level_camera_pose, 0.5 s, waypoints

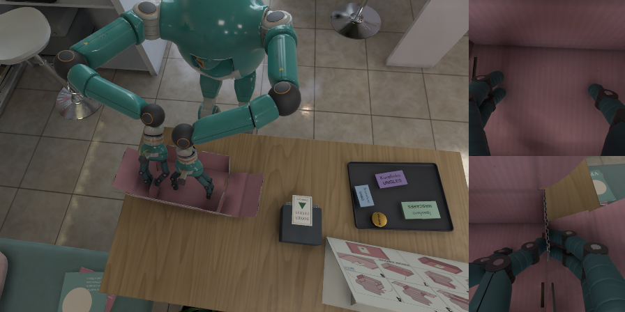R -317 839 242, -14 72 -68, -98 -3 17, 0, tips 0 -7 146, 12 8 147, -12 8 146. L -193 870 219, -6 89 -45, -98 4 21, 106, tips 0 62 146, 12 -61 147, -12 -61 147. Base. Camera 891, -5 93 37, 100 5 0
R421710310486572432402497517000t500500500i500500500m500500500 L452717305494589455402504521106t500500500i500500500m500500500 B500500500

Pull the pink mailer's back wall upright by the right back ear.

R421713312485573433402496517000t500513494i500489496m500492497 L452720305497590456402507521107t500502500
